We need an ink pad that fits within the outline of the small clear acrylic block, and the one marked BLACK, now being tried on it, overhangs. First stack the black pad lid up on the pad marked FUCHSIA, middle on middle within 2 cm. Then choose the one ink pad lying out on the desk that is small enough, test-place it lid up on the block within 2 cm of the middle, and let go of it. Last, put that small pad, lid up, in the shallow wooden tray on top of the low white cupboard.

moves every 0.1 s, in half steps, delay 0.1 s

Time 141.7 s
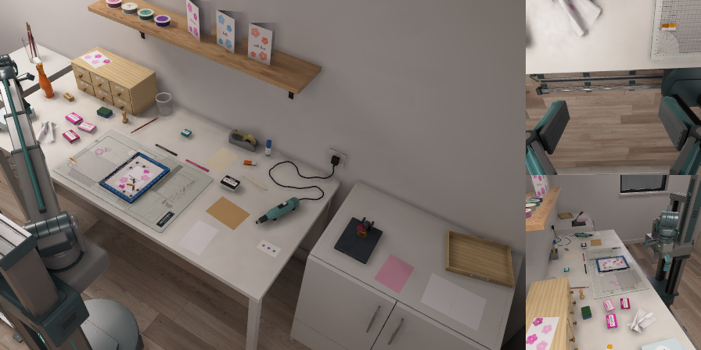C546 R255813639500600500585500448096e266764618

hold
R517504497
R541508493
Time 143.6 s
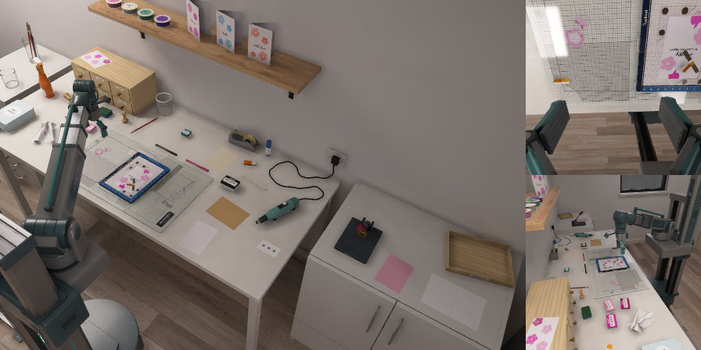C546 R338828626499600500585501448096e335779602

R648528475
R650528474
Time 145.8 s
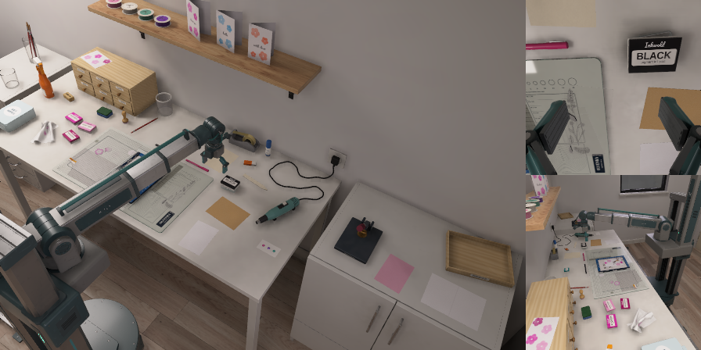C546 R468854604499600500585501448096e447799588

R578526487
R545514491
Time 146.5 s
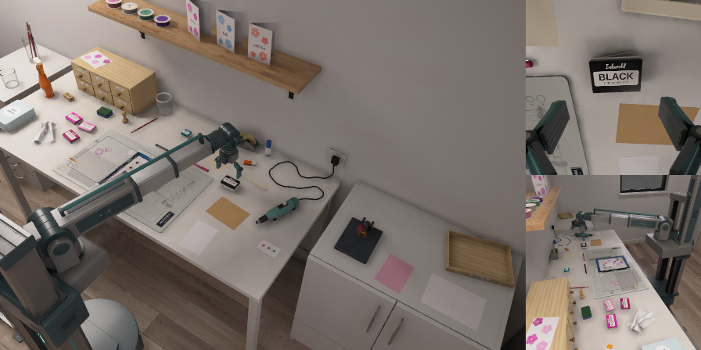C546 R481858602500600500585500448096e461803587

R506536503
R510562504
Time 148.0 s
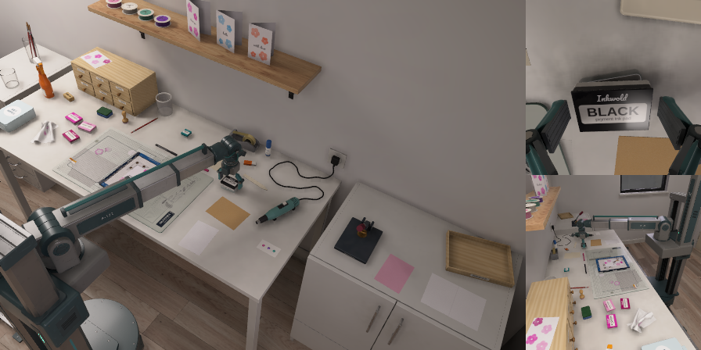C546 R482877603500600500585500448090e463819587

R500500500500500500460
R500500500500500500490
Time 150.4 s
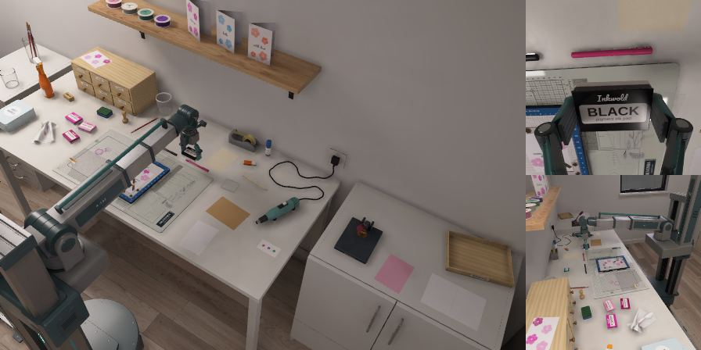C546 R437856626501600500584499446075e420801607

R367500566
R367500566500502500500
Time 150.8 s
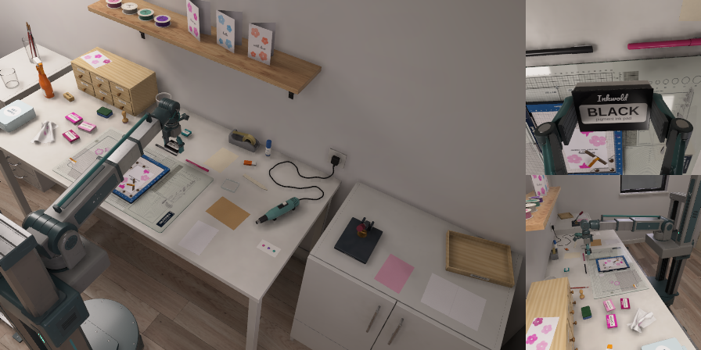C546 R413856638501600499584499445075e402801616

R367500569
R367500569501502501500
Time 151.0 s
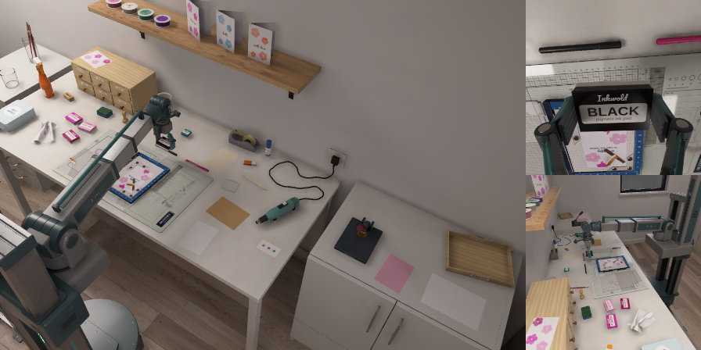C546 R402856643501600500583499445075e393801621

R367500566
R367498566501504501500
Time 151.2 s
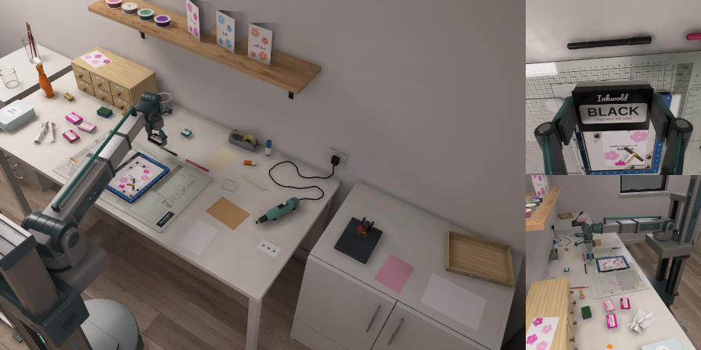C546 R392856649500600500583499445075e384801625

R366498567
R366500567
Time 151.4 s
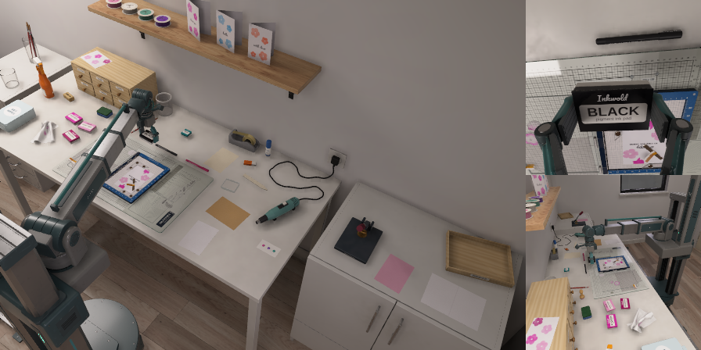C546 R382856654500600500583500444075e375801630

R366500567500502500500
R366500567
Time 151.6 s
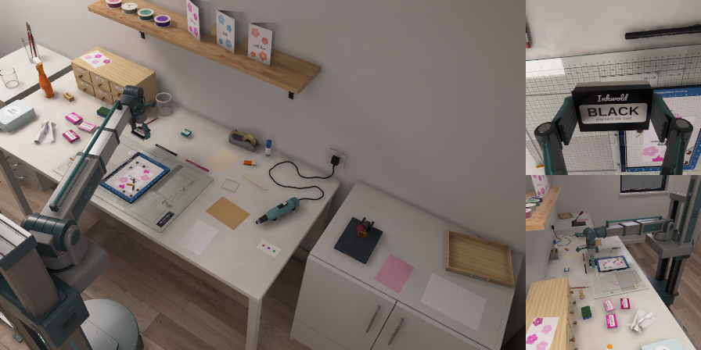C546 R374855658500600500582500443075e366801635

R366500567500502500500
R366500567
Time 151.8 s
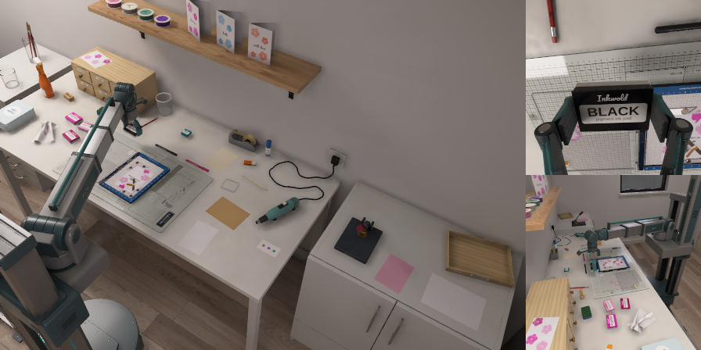C546 R361856665501600500582499443075e357801640

R367500566500502503500
R367500566
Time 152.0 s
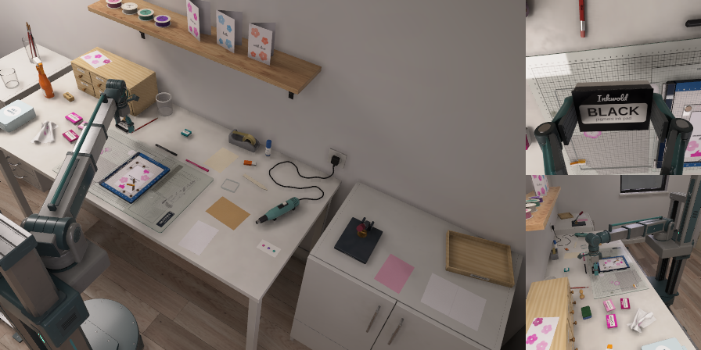C546 R350856670501600500582499442075e348801645

R367500566500502503500
R366500567500502500500
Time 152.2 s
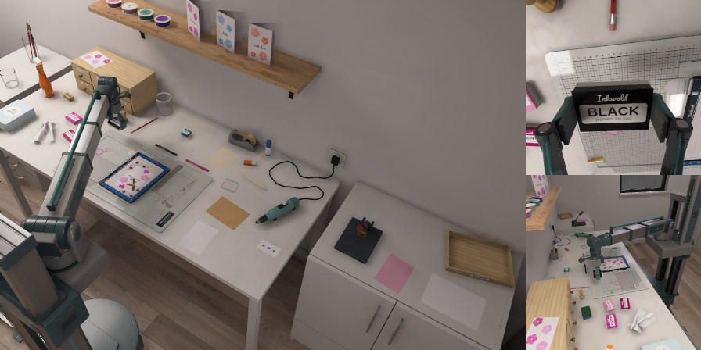C546 R340856675500600500581500442075e339801650

R366500567
R366502567500502500500
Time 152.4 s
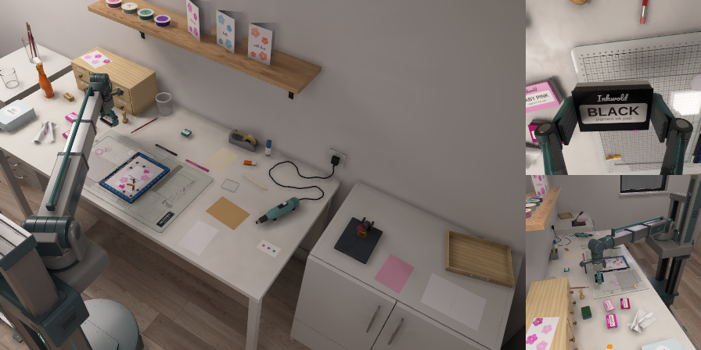C546 R329856680500600500581500442075e330801656

R367504566
R367506566501502501500
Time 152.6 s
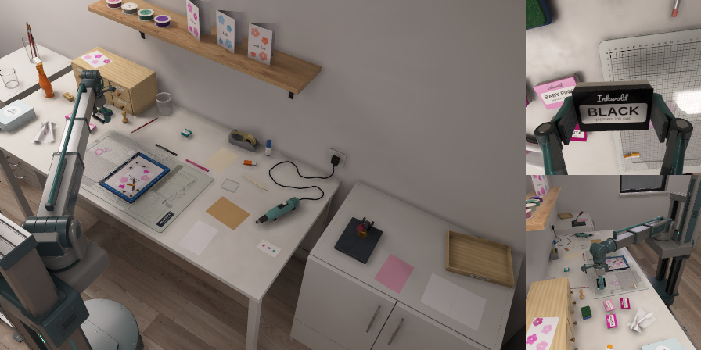C546 R319856686501600499581499441075e320801661

R367510566
R372514564
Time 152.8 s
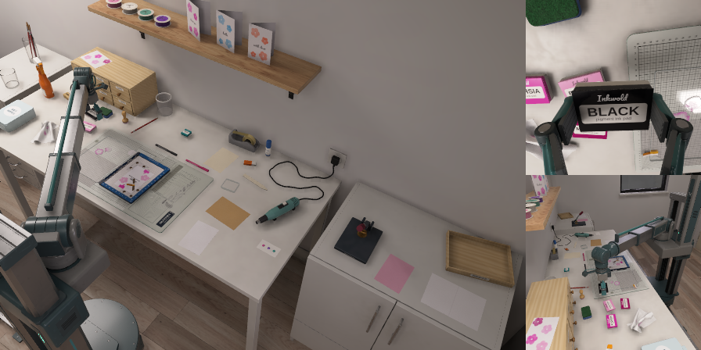C546 R308856691500600500581499441075e311801666

R389516556
R411514544
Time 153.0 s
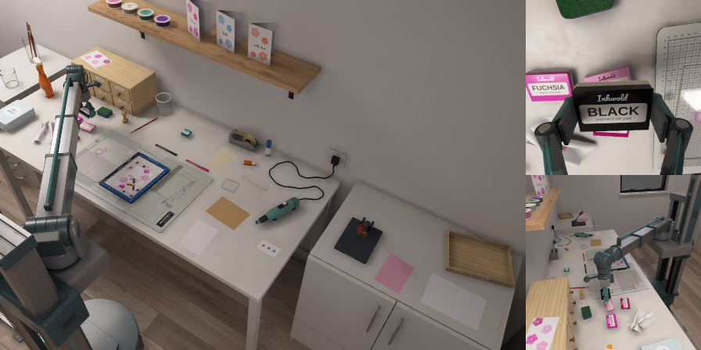C546 R300857695500600500580500440075e302802671

R444508529
hold
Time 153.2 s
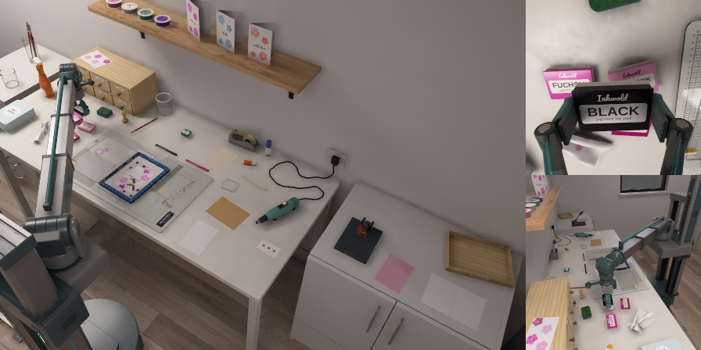C546 R290858700500600500580500440075e295803676

R489502506
hold
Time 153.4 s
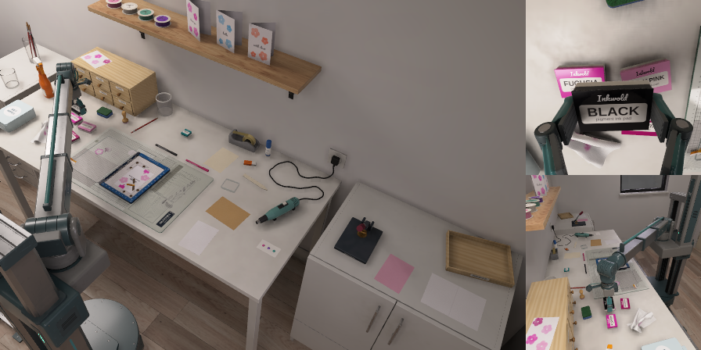C546 R287859702500600500580500440075e292804677

hold
hold
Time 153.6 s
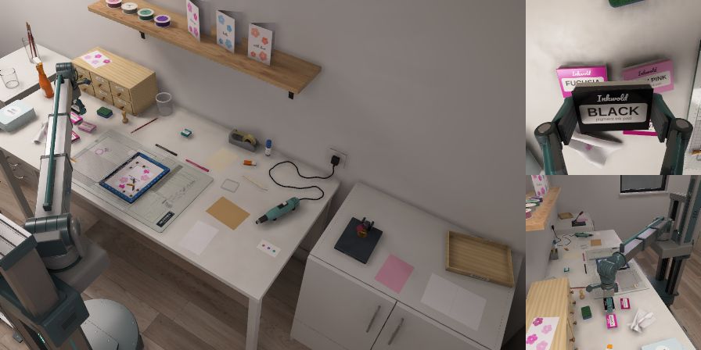C546 R286859702500600500580500440075e291804678

R487510507
R472522517
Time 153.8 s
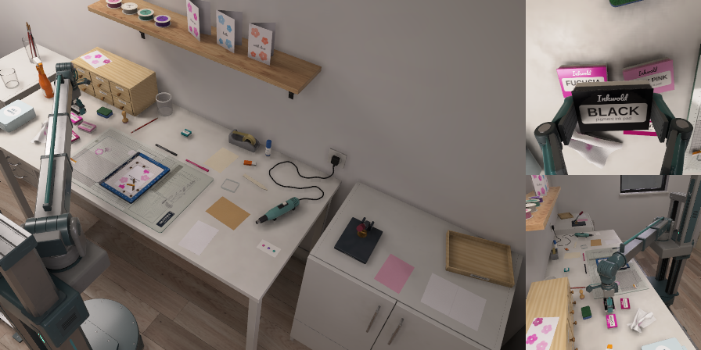C546 R286859702500600500580500440075e291804678

R452542529
R441558534
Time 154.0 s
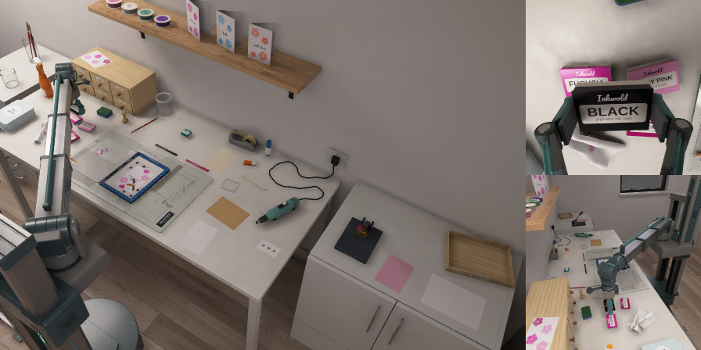C546 R284861703500600500580500440075e290805678

R448566530
R465562521
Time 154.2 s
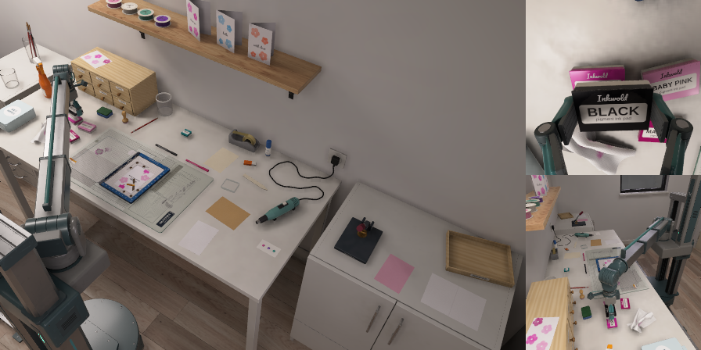C546 R279866706500600500580500440075e286808681

R482552510
R493538504
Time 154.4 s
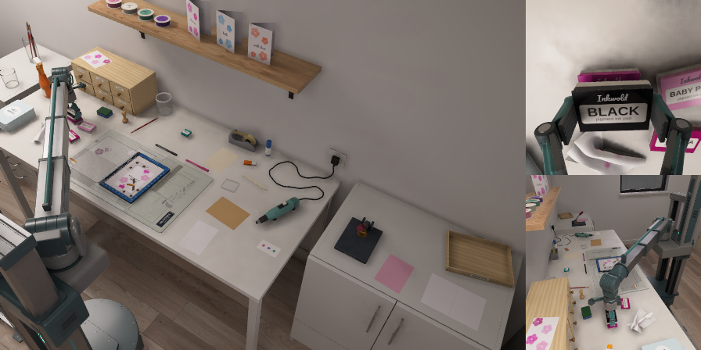C546 R276871708500600500580500440075e283813683

R497522500
hold
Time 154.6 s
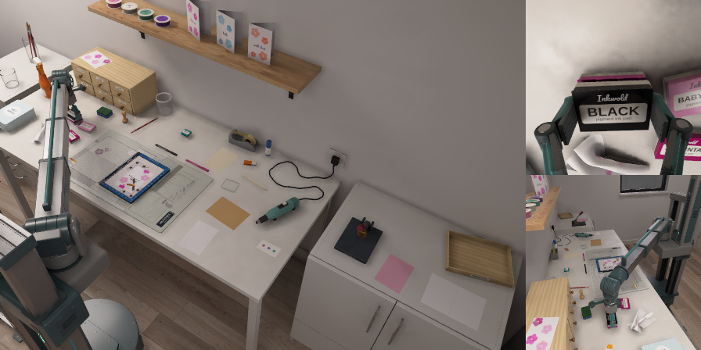C546 R276874708500600500580500440075e282816684

R500504500
R500502500
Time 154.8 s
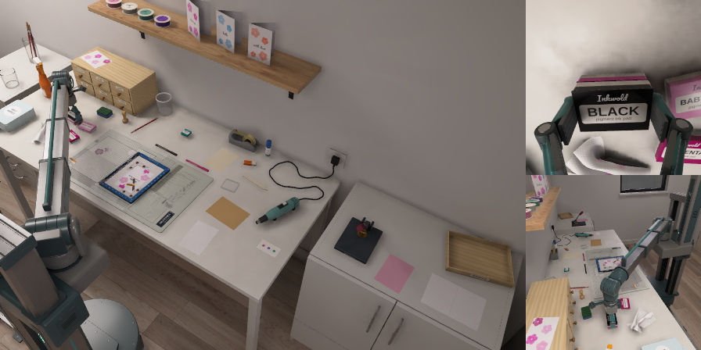C546 R276874708500600500580500440075e282817684

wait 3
R500502500500500500521
hold
hold
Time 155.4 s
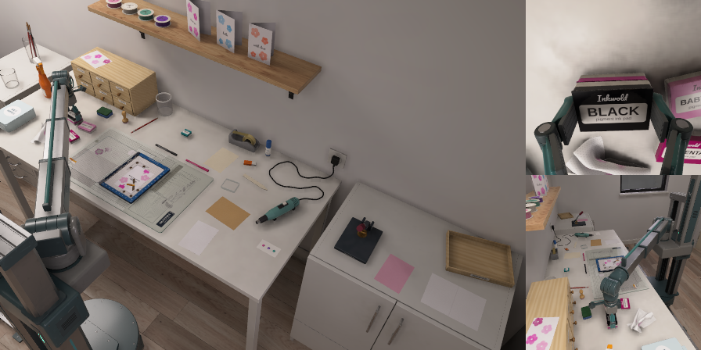C546 R276874708500600500580500440075e282817684

hold
hold
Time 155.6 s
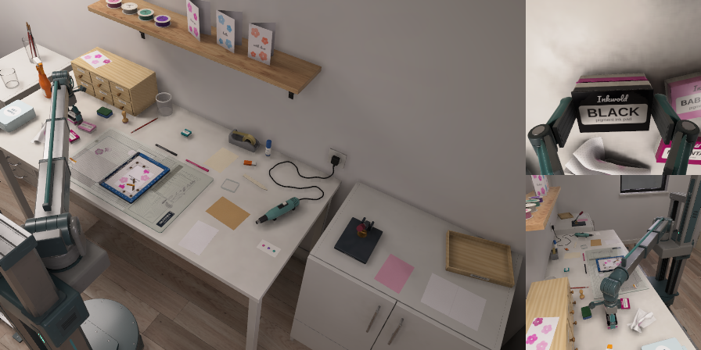C546 R276875708500600500580500440087e282818684

hold
R500496500
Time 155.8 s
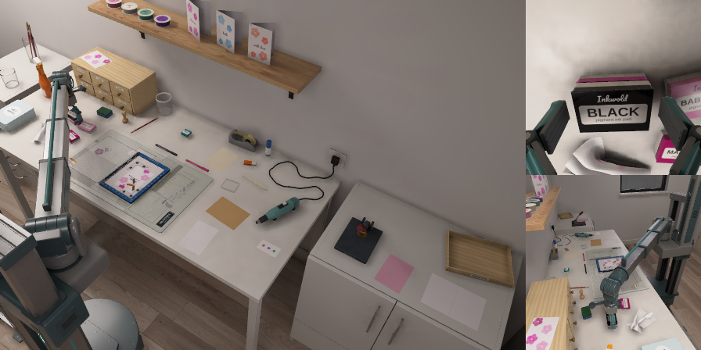C546 R276875708500600500580500440096e282818684

R500478500
R503456500
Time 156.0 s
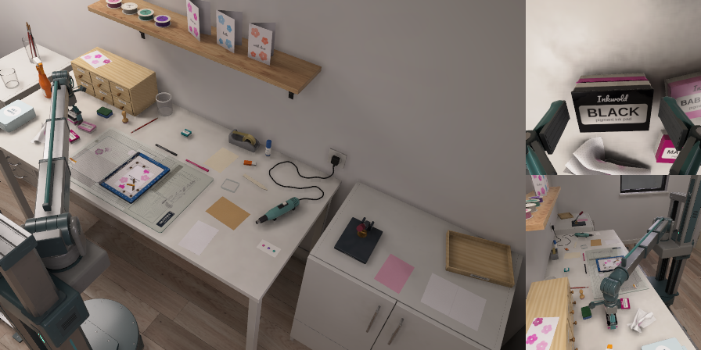C546 R276875708500600500580500440096e282818684

R520426497
R545406494
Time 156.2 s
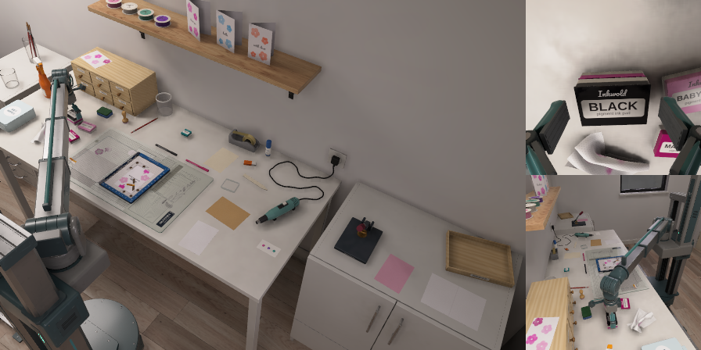C546 R276871708500600500580500440096e282815684

R582410488
R612430484500498500500
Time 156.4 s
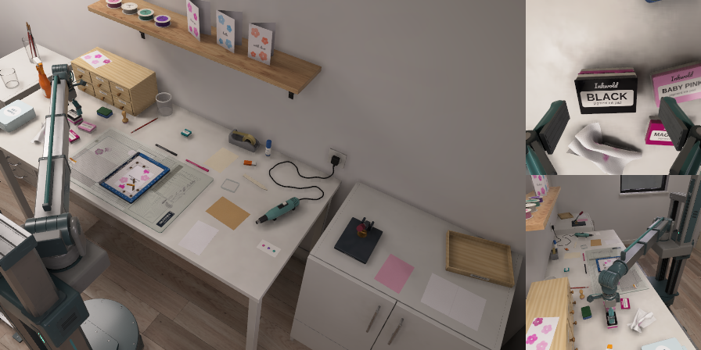C546 R279863707500600500580500440096e284809683

R634456481
R644476479
